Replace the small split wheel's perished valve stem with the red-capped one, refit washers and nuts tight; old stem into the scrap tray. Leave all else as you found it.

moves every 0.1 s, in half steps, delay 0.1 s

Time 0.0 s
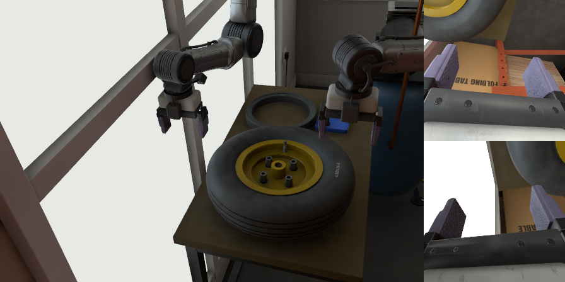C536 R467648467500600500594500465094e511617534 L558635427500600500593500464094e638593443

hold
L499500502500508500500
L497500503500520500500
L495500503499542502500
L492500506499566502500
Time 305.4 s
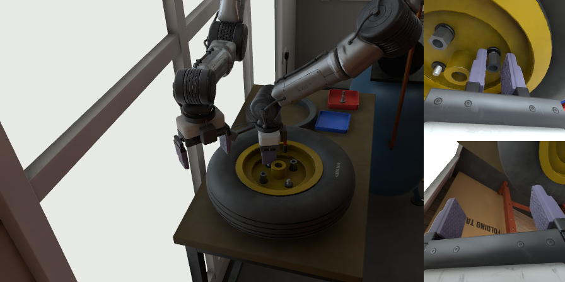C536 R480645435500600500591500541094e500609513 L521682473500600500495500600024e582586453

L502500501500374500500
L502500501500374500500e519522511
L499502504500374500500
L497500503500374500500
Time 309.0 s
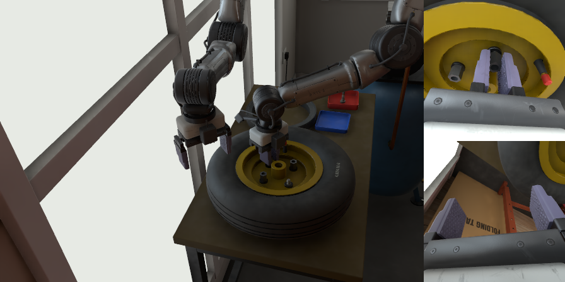C536 R480645435500600500591500541094e500609513 L521682473500600500589500545016e598608477

L500500503500626500500e491478458
L500500503500626500500
L500500503500626500500
L502500504500626500500e486474464
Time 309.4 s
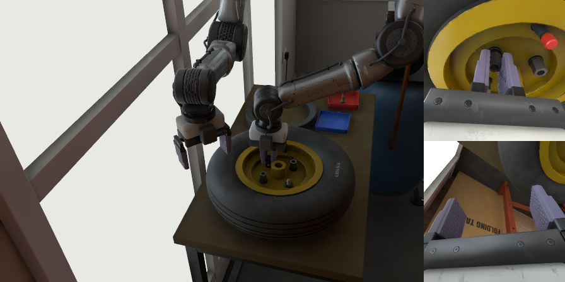C536 R480645435500600500591500541094e500609513 L521683472500600500591500458016e596604469

L502500504500626500500
L503500503500626500500
L503500503500626500500
L503500503500628500500e482474472
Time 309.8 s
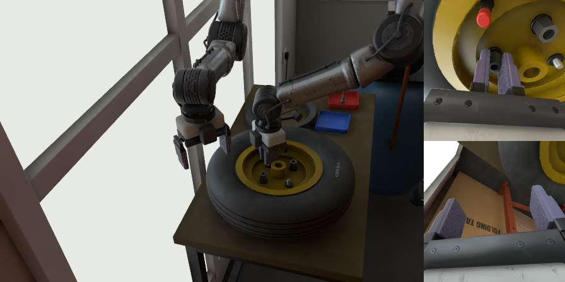C536 R479645435500600500591500541094e500609513 L521683473500600500524500403016e593598462

L503500503500626500500
L502500501500626500500
L502500501500626500500
L503500500500626500500e477472481
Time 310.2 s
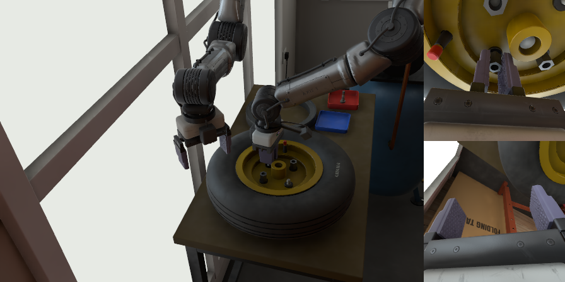C536 R480645435500600500591500541094e500609513 L521683473500600500439500421016e589593458

L503500500500626500500
L503500500500626500500
L500500500500628500500
L500500500500626500500e477474491
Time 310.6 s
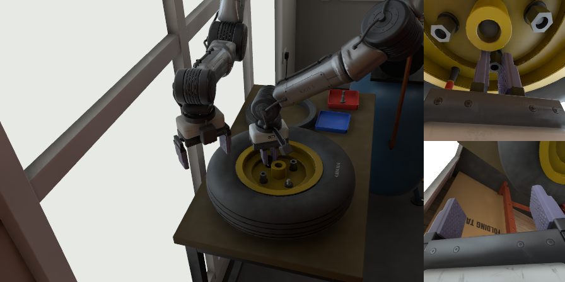C536 R480645435500600500591500541094e500609513 L521683473500600500400500498016e584588454

L500500500500624500500
L500500500500622500500e491492498
L500500500500622500500e504504501
L500500500500620500500
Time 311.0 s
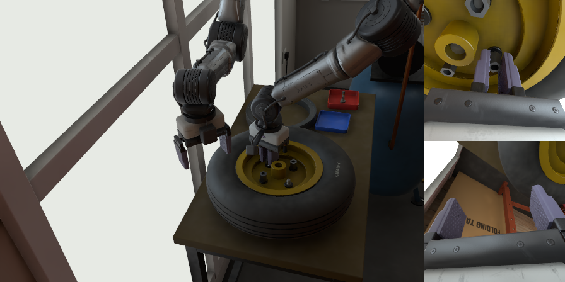C536 R480645435500600500591500541094e500609513 L521683473500600500435500576016e581584453

L499500502500622500500
L499500502500624500500
L499500502500600500500
L499500502500552500500
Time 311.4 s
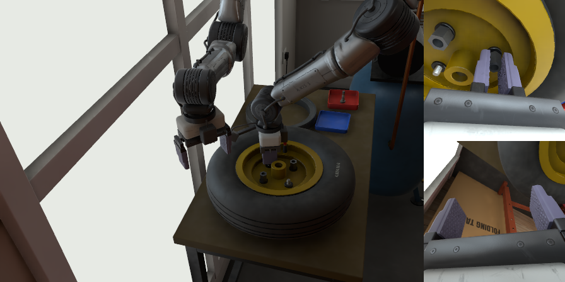C536 R480645435500600500591500541094e500609513 L521683473500600500515500599016e579583453

hold
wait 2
L499500502500500500510
L499500502500500500508
hold
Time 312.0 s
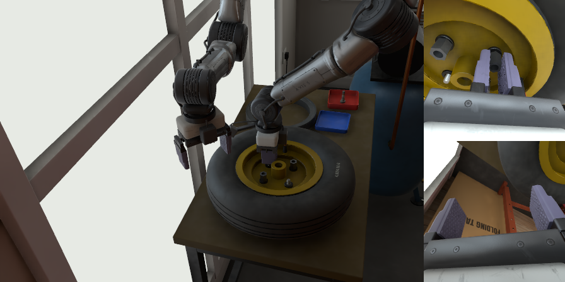C536 R480645435500600500591500541094e500609513 L521683473500600500528500596016e578582453

L499500502
L500500500500490500500
L500500500500450500500e525524505
L500500500500404500500
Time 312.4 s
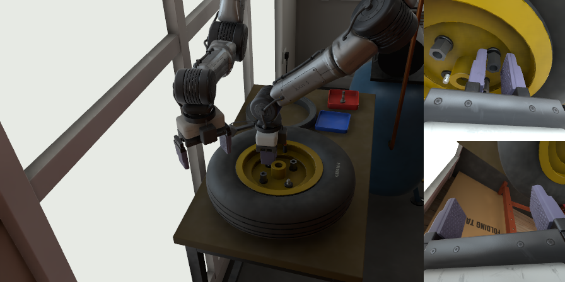C536 R480645435500600500591500541094e500609513 L521683473500600500526500597024e578582453

L503502500500378500500
L501500498500374500500
L502500501500374500500
L503500503500374500500
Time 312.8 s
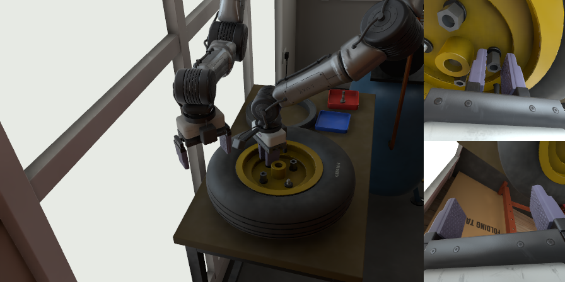C536 R480645435500600500591500541094e500609513 L521683473500600500452500588024e585589455

L500500506500374500500e518522516
L497500503500374500500
L497500500498374499500
L497502500500374500500
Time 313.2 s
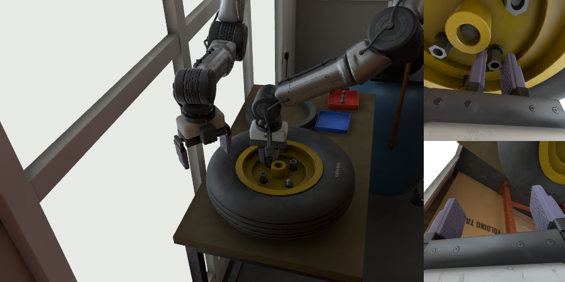C536 R480645435500600500591500541094e500609513 L521683474500600500402500517024e589593458

L497500500500374500500
L498500499500374500500
L500500497500374500500e513522524
L500502497500374500500
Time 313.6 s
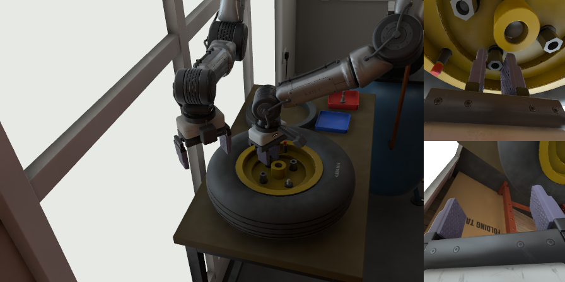C536 R480645435500600500591500541094e500609513 L521683473500600500425500434024e593599463

L501500496498374499500
L503500500500374500500
L503500500500374500500
L504502501500374500500e513522534
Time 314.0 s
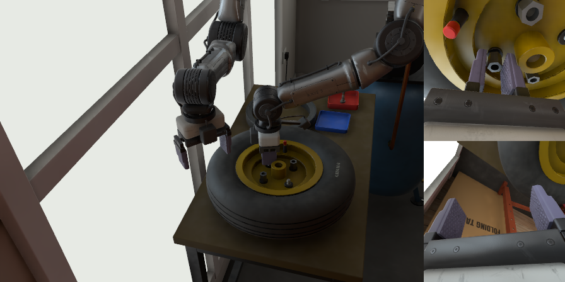C536 R480645435500600500591500541094e500609513 L521683473500600500505500400024e596604470

L502500501500372500500
L500500503500374500500
L499500504500376500500e502514541
L499500504498378499500
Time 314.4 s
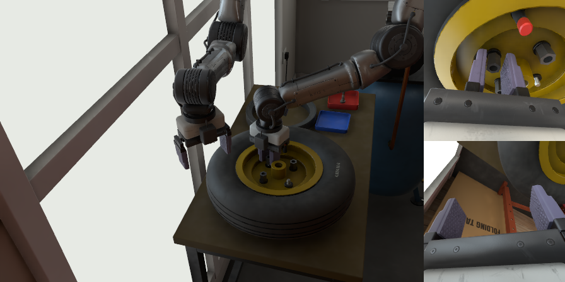C536 R480645435500600500591500541094e500609513 L521683473500600500581500442024e598608478

L499500502498380499500e497508531
L499502502500380500500e497504516
L498500499500380500500e498500499
L498498496500380500500e500498494
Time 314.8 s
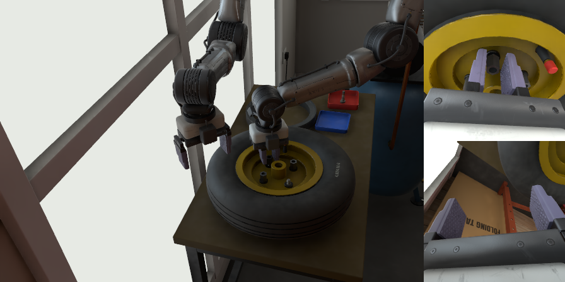C536 R480645435500600500591500541094e500609513 L521683474500600500597500524024e597610484

L498500496500380500500e500502503
L501500496500382500476e501502508
L503500500500410500500e501502508
L500498500500454500500
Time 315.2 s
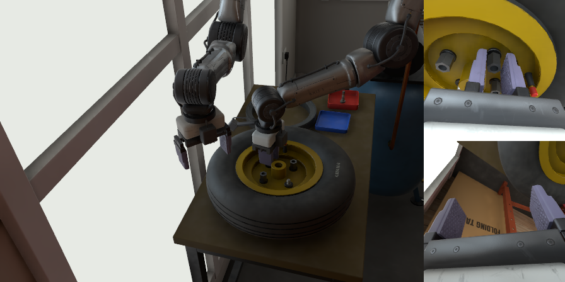C536 R480645435500600500591500541094e500609513 L521683473500600500546500589024e597610485

L500500500
hold
hold
hold
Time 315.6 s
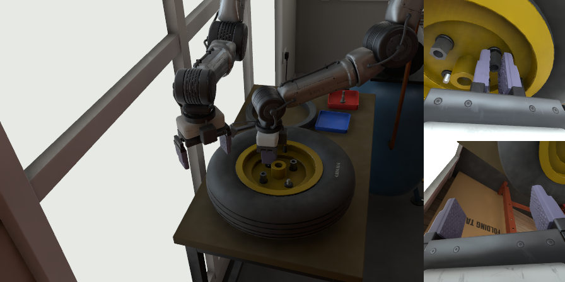C536 R480645435500600500591500541094e500609513 L521683473500600500527500596016e597610485

L499500502500532500500
L499500502500580500500
L499500502500614500500e502488454
L499500502500624500500
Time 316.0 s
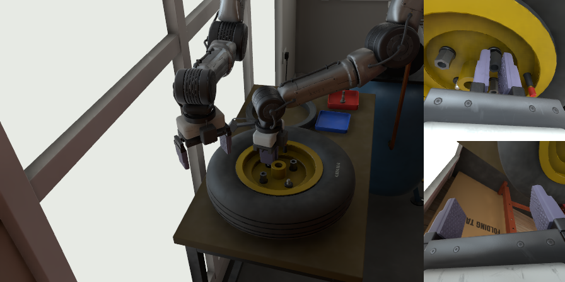C536 R480645435500600500591500541094e500609513 L521683473500600500560500580016e597609483

L500500503500626500500
L500500503500626500500e494478455
L500500503500626500500
L500500503500626500500
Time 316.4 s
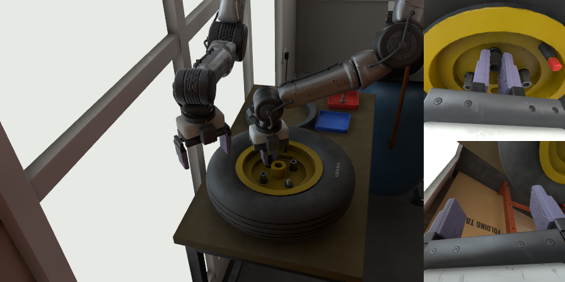C536 R480645435500600500591500541094e500609513 L521683472500600500600500504016e597606473

L500500503500626500500
L500500503500626500500e487474463
L502500504500626500500
L503500503500626500500
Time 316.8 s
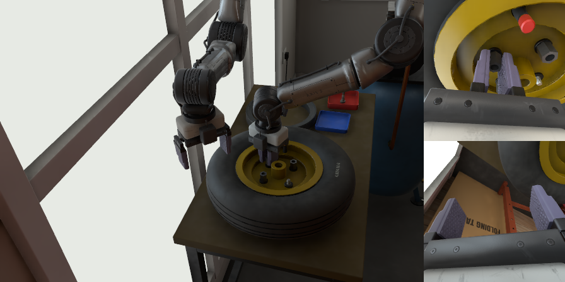C536 R480645435500600500591500541094e500609513 L521683473500600500565499424016e594601466

L503500503500628500500
L503500503500628500500e481472473
L502500501500626500500
L502500501500626500500
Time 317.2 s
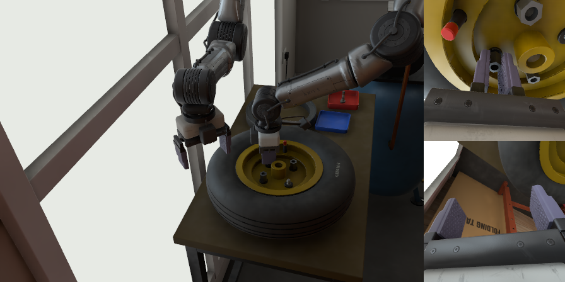C536 R479645435500600500591500541094e500609513 L521683473500600500481500402016e591596460

L502500501500626500500
L502500501500626500500e477474481
L502500501500626500500
L502500501500626500500
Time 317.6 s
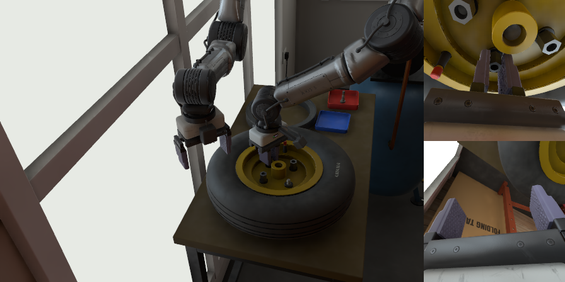C536 R480645435500600500591500541094e500609513 L521683473500600500412500453016e587591456

L502500501500626500500
L500500500500626500500e477474491
L500500500500624500500
L500500500500624500500e491492498
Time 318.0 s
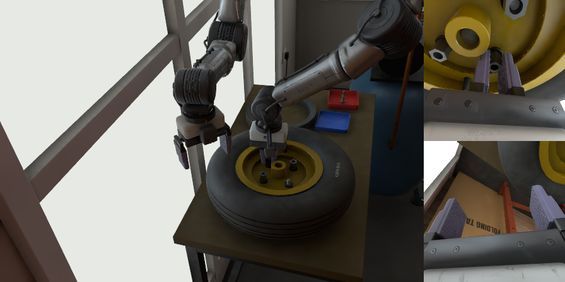C536 R480645435500600500591500541094e500609513 L521683473500600500408500540016e582586454

L500500500500622500500e502502501
L500500500500620500500e502502501
L499500502500620500500
L499500502500624500500
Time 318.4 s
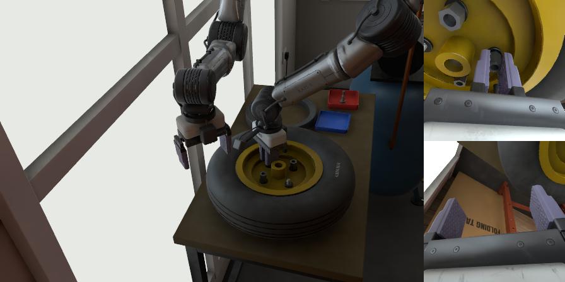C536 R480645435500600500591500541094e500609513 L521683473500600500470500596016e581585453

L499500502500604500500
L499500502500558500500
hold
hold
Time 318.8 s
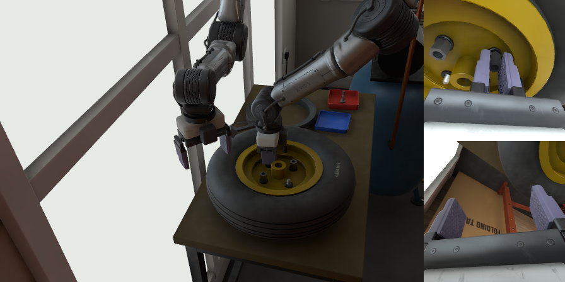C536 R480645435500600500591500541094e500609513 L521683473500600500528500596016e579583453

hold
L499500502500500500510
L499500502500500500508
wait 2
L500500500500492500500
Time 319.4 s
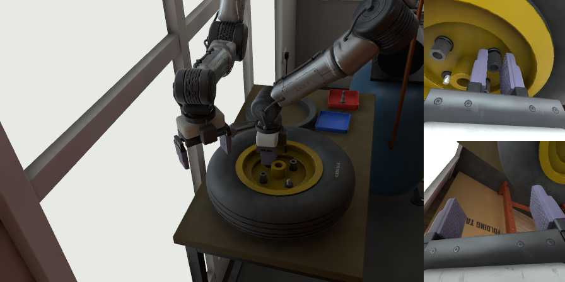C536 R480645435500600500591500541094e500609513 L521683473500600500528500596021e579583453

L500500500500450500500e520520504
L500500500500404500500
L503502500498378499500
L503500500498374499500
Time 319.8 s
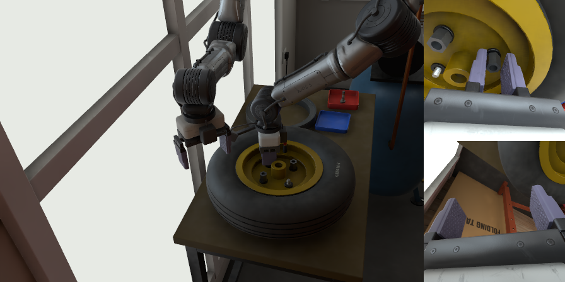C536 R480645435500600500591500541094e500609513 L521683473500600500495500600024e582586454

L502500501500374500500
L502500501500374500500
L500502503500374500500
L497500503500374500500e517522517
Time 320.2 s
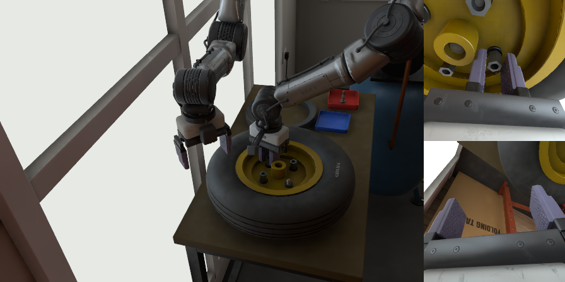C536 R480645435500600500591500541094e500609513 L521683473500600500419500559024e587591456

L499500502500374500500
L497500500500374500500
L497502500500374500500
L498500499498374499500
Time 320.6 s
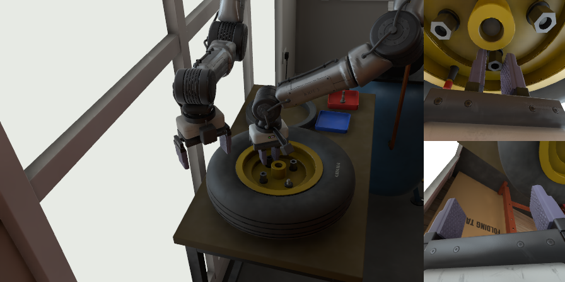C536 R480645435500600500591500541094e500609513 L521683473500600500404500473024e591596460

L500500497498372499500e513522524
L500500497500374500500
L500500497500374500500
L501500498500374500500
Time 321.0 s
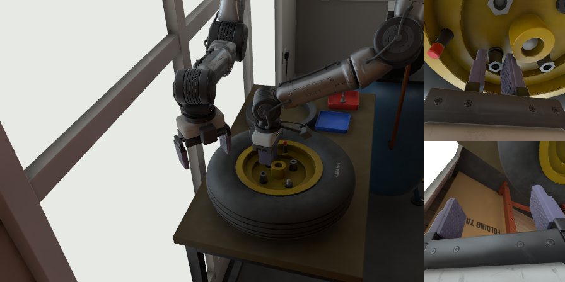C536 R480645435500600500591500541094e500609513 L521683473500600500461500408024e594601466

L503502500500374500500
L504500501500374500500e514520536
L503500503500374500500
L500500503498374499500
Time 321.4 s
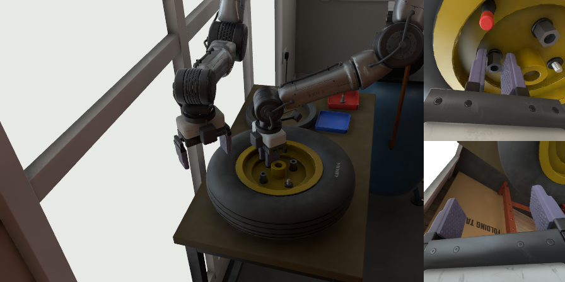C536 R480645435500600500591500541094e500609513 L521683473500600501548500412024e597606474

L499502504498376499500e503514537
L499500504500380500500
L499500502499380502500e501510533
L499500502500380500500e497504521
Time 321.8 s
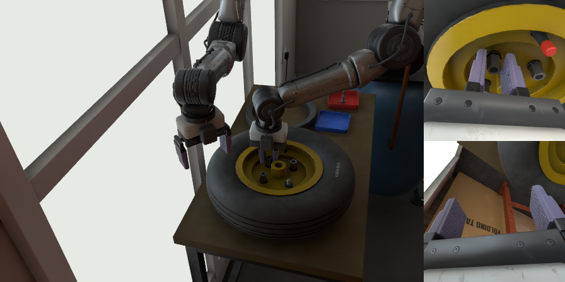C536 R480645435500600500591500541094e500609513 L521683473500600500598500481024e598609482

L498500499500380500500e497498500
L497500495500380500500e498498493
L500500494498380499500e500500497
L501500498500380500476e502502507
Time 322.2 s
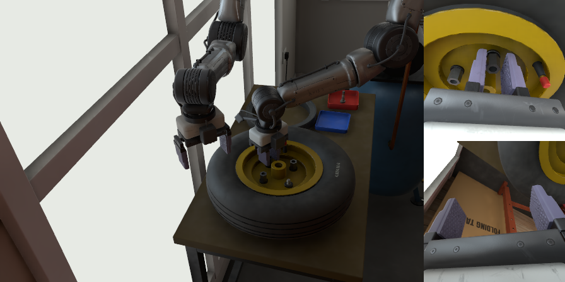C536 R480645435500600500591500541094e500609513 L521683473500600500579500562024e597610484

L503498500500410500500
L501500498500456500500
hold
hold
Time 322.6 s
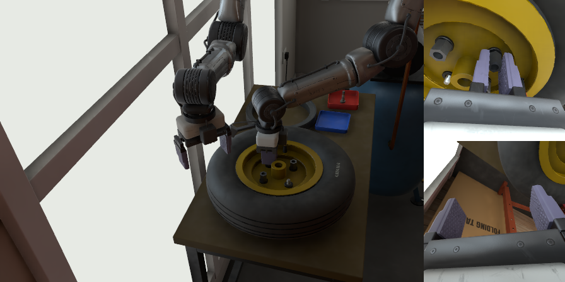C536 R480645435500600500591500541094e500609513 L521683473500600500528500596017e597610485

L499500502500532500500
L499500502500580500500e501492464
L499500502500614500500
L499500502500624500500
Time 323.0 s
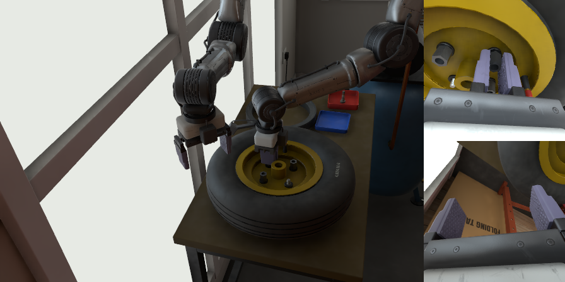C536 R480645435500600500591500541094e500609513 L521683473500600500551500586016e597609483

L499500502500626500500e496480455
L500500503500626500500
L500500503500626500500
L500500503500626500500e490478460
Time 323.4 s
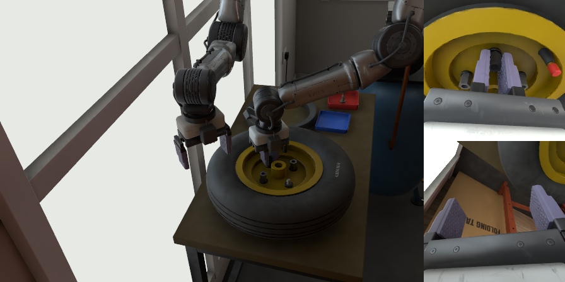C536 R480645435500600500591500541094e500609513 L521683472500600500599500515016e596606473

L500500503500626500500
L502500504500626500500
L502500504500626500500e486474467
L503500503500626500500
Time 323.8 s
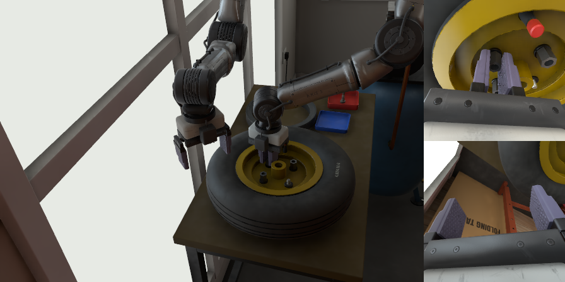C536 R479645435500600500591500541094e500609513 L521683472500600500573500432016e594601466

L503500503500626500500
L503500503500626500500
L503500503500626500500e481474476
L503500503500626500500
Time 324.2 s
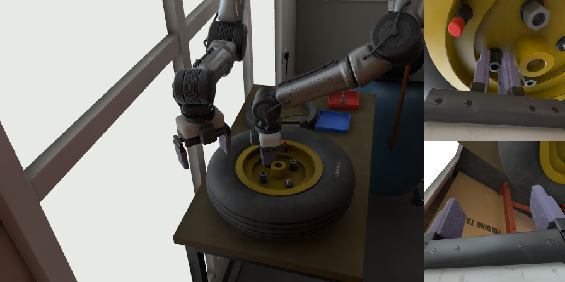C536 R479645435500600500591500541094e500609513 L521683473500600500493500400016e591596460

L503500500500626500500
L503500500500626500500
L503500500500628500500e477472483
L503500500500626500500
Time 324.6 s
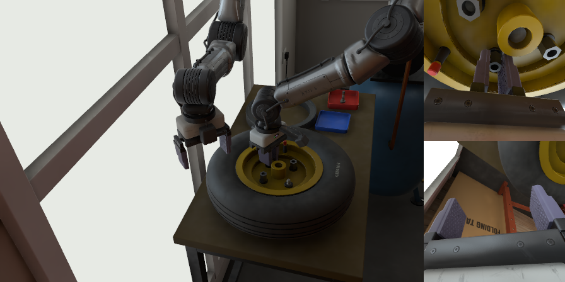C536 R479645435500600500591500541094e500609513 L521683473500600500417500444016e587591457

L501500498500626500500
L500500500500626500500
L500500500500626500500
L500500500500624500500e490490497
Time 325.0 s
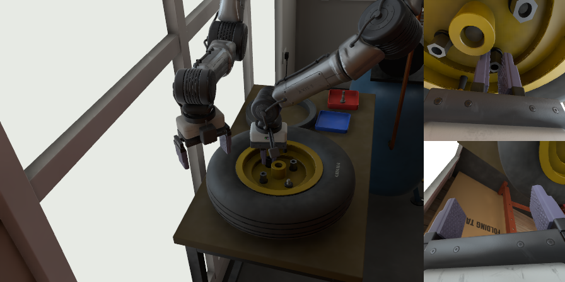C536 R480645435500600500591500541094e500609513 L521683473500600500404500529016e582586454

L500500500500620500500e498498499
L500500500500620500500
L499500502500622500500
L499500502500624500500
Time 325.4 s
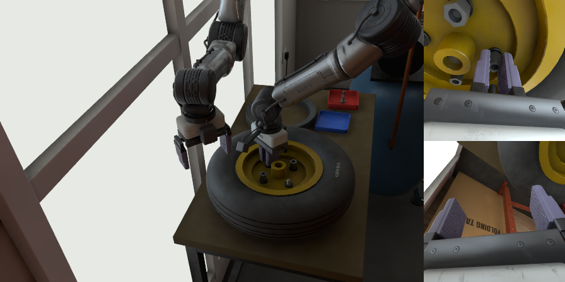C536 R480645435500600500591500541094e500609513 L521684473500600500460500592016e581585454

L499500502500604500500
L499500502500558500500
hold
hold
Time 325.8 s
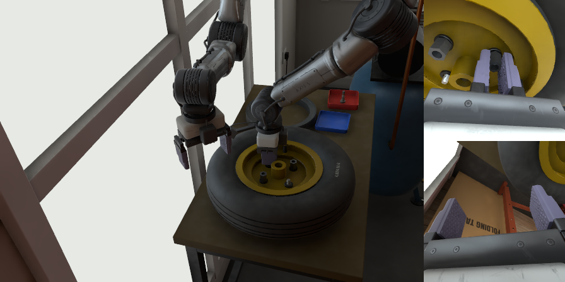C536 R480645435500600500591500541094e500609513 L521684473500600500527500596016e578582453

hold
L497500503500500500510
L497500503500500500508
hold
L499500502500498500500
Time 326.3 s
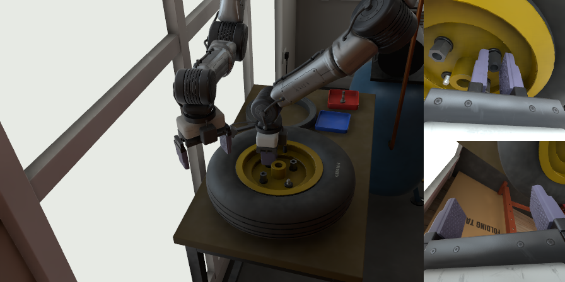C536 R480645435500600500591500541094e500609513 L521684473500600500529500596024e578582453

L501500498500490500500
L501500498500452500500e523524504
L500500500500412500500
L503502500500388500500
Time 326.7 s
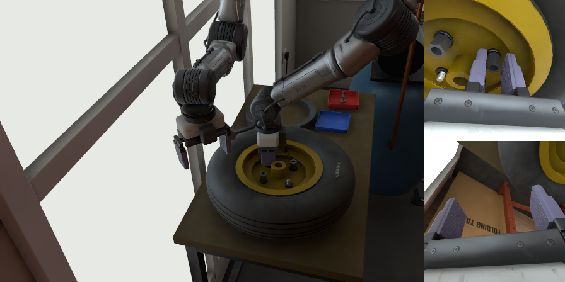C536 R479645435500600500591500541094e500609513 L521683473500600500507500600024e580584454

L501500498500384500500
L502500501500382500500
L500500503500382500500
L500502503498382499500
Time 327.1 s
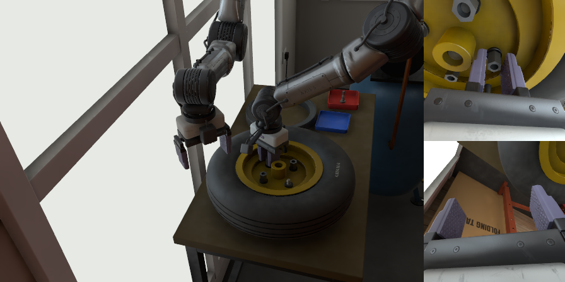C536 R480645435500600500591500541094e500609513 L521683473500600500431500573024e585590455

L499500502498382499500
L499500502500382500500e515520516
L499500502500382500500
L497500500500382500500
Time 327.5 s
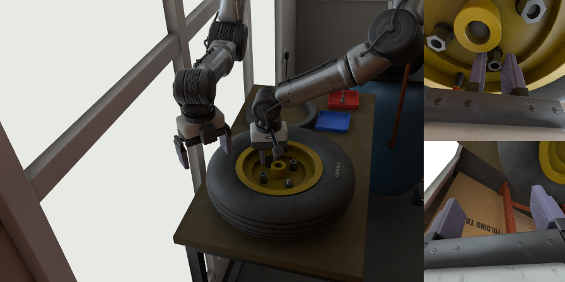C536 R480645435500600500591500541094e500609513 L521683473500600500400500497024e589595459

L497500500500382500500
L498502499500382500500
L500502497500382500500e512520523
L500500497500382500500
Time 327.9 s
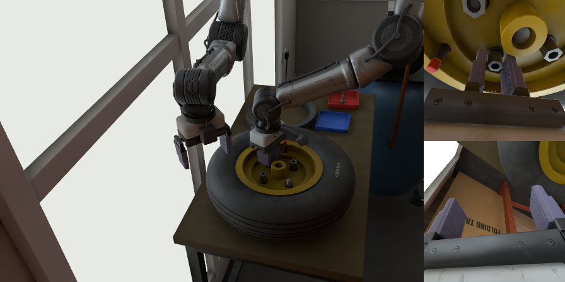C536 R480645435500600500591500541094e500609513 L521684473500600500435500424024e592599464

L501500496498384499500
L503500500498384499500
L503500500500382500500
L503500500500382500500
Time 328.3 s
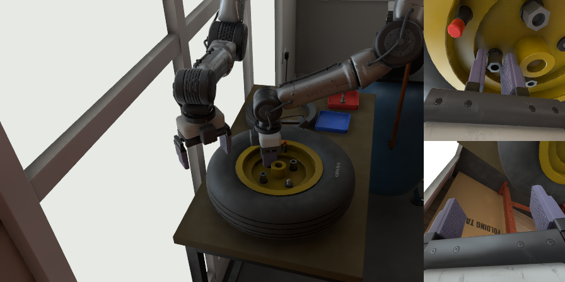C536 R480645435500600500591500541094e500609513 L521683473500600500513500401024e595604470

L503502500500390500476e508516531
L499500502499430502500
L500500500499472502500
hold
